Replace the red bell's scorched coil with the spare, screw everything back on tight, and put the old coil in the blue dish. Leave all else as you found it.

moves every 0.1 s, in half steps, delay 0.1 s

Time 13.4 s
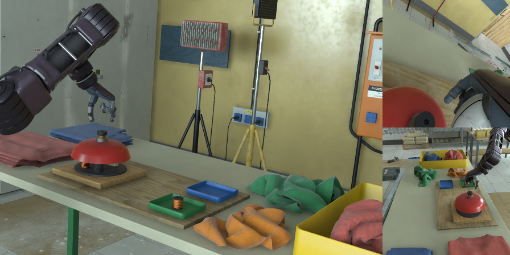C512 R437582638500600500595500532031t513509605i513569605m505537563r492534556l482533550e442510571

R501528503501566498500t501514498i501485498m500500499r500500499e445518548
R501524503501554498500t499495500i499505500m500500501r500500501e452518538
R499514502500532500500l500500501e472514523
R497506501500512500500t499492501
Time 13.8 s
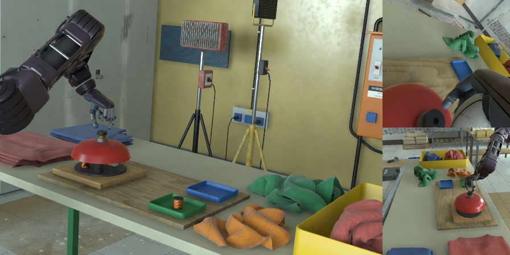C512 R438588639500600500599500487023t513514604i513564605m505537563r492534556l482533550e430515582

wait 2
Rr500500499
hold
R501498498
hold
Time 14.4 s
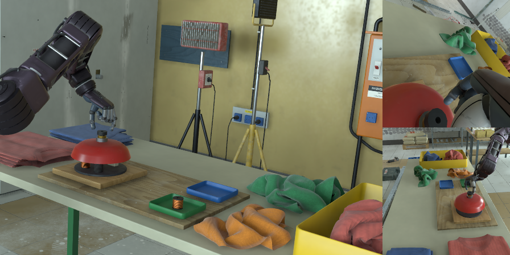C512 R438588639500600500599500486029t512511605i513567605m505537563r492534555l482533550e430515582

R501500498
hold
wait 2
R495512497t500505500i500495501
R493524496e508514507
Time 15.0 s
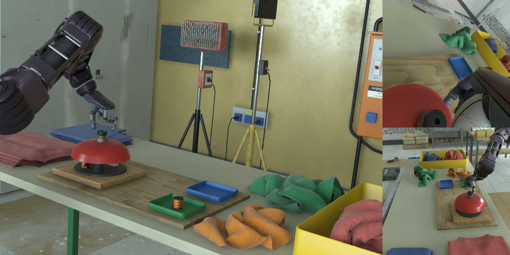C512 R438588639500600500599500486029t512511605i513567605m505537563r492534555l482533550e430515582

R495520497t500505500i500495500
Rt500505500i500493500
Rt500505500i500493500
R496498498500498500500t500505500i500494500
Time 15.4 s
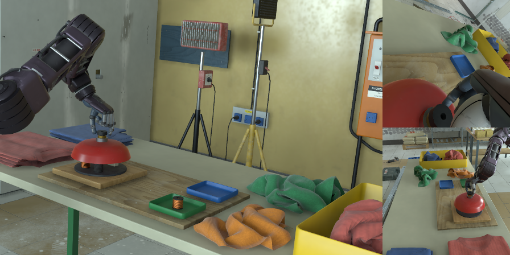C512 R438592638500600500599500486020t512516605i513561606m505537563r492534555l482533550e431517583

R498500499500492500500t500505500i500498500
R498500499500488500500t501506499i501491498m500500499e514502494
R496498498500482500500t501518495i503478493m500500497r500500498l500500498
R498500499500478500500t503530488i506468485l501500498
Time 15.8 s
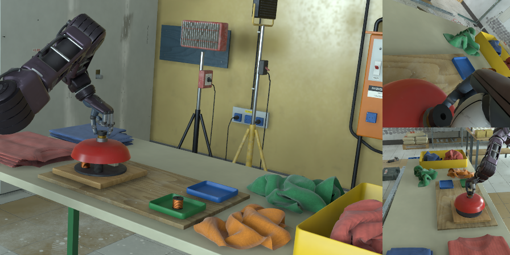C512 R438592638500600500600500492015t513520605i512558606m505537562r492534555l482533550e433517582

R497498501500472500500t503533486i507466483m500500497r500500497
R496498498500468500500t502533486i507465483m500500497l501500498
R496498498500462500500r500500498
R497498501500456500500m500500497r500500498l500500498
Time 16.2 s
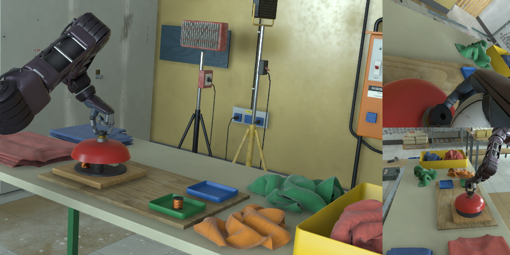C512 R438592638500600500599500513013t514521605i512557605m505537558r492534552l483533548e437515579

R497498501500446500500r500500498l500500498
R496500498500436500500e566514463
R498498499500414500500m500500498r500500498l500500498
R498498499501396503500
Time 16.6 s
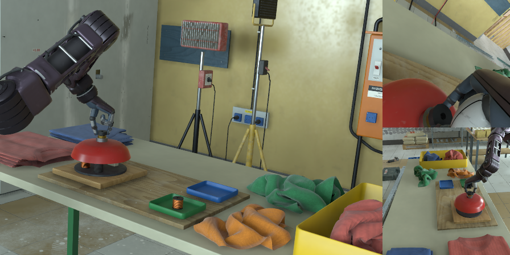C512 R437592638500600499589500546013t513522605i512557606m505537556r492534551l482533546e444515574

R496498498502386501500
R496500498500384500500m500500498r500501498l500501499e581548434
R496500498500394500500
R499500497499406502500
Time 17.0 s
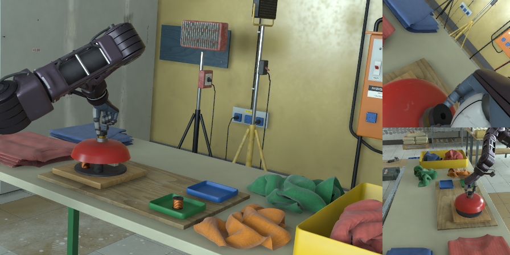C512 R437592638500600500521500598013t513521605i512557606m506537554r492534548l482533544e464524559

R498498499500412500500e539560478
R498498499500414500500e539590491
R498500499499412502500m500501499r499501499l500501499
R498500499499406502500
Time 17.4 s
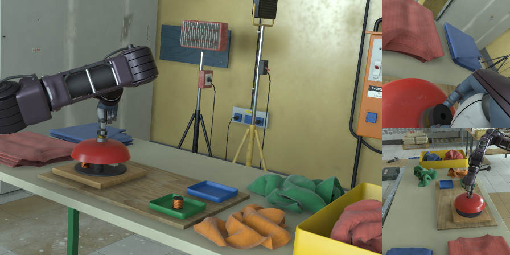C512 R438592638501600500459501591013t513521605i512557606m506537553r492534548l482534544e471539557

R498500499500394500500
R498500499500396500500
R498500499500412500500e463520560
R496500498500426500500e458490557
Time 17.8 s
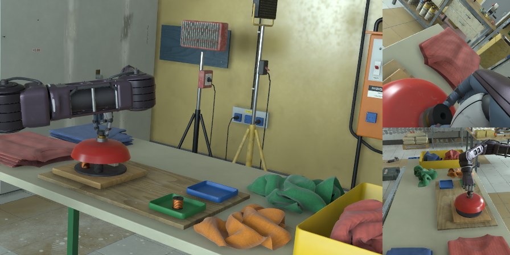C512 R437592638500600500410500544014t513521605i512557606m506538552r491535547l482535543e466549567

R496500498500438500500e455466551
R498498499501462498500
R498498499501486498500
hold
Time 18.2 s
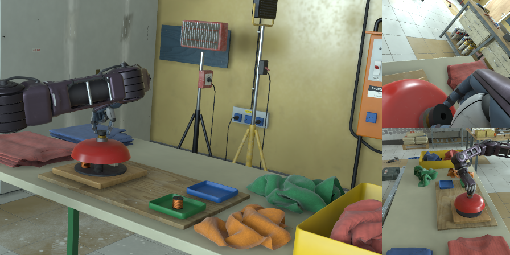C512 R437591638499600500401500510014t513521605i512557606m506538552r491535547l482535543e460545573

hold
Rt501524492i505474490r500501500
R498498499501504498500t500507498i501492498r500501500
R498498499501510498500t500499500i500501500r500499500
R498498499500524500500t500497500i500503500r500499500e514488483
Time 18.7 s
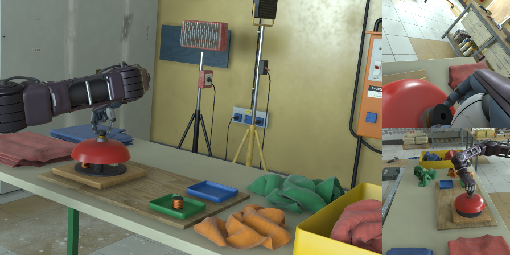C512 R437591638500600500401500510014t513521605i512557606m506538552r491536547l482535543e460545573

R500500500498562499500t500495500i500505500
R498498499499598497500t501493500i501506500m500499504r500500502l501498502e540452431
R496498498503614499500t501496500i501506499m500500506r500499505l500498505
R496496500503614499500t500499500i500502500m500501506r500499504l500499503e501406448
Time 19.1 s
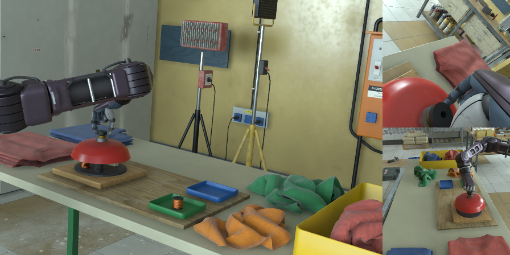C512 R438592638501600499418502558023t513515605i512564606m506537554r491535548l482534544e467536561

R495498502502592501500i500499500m500500505l500500502
R495498502502568501500i500498500m500499504r500501503l501500501
R496500500502550501500t500501500m500499503
R498498499502546501500m500499502r500501503l500500501
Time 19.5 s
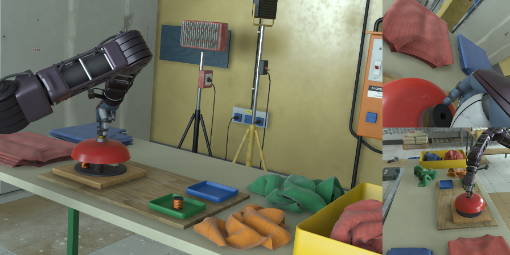C512 R437592639501600500465501594023t513515605i513564605m506537561r492534552l482533547e460518559

R497498496500546500500r500500502l500500501e437436516
R496498498500550500500l500500501e452458513
R497498501500554500500l500500501e469476511
R499498502502556501500r500499501l500500501e484492509
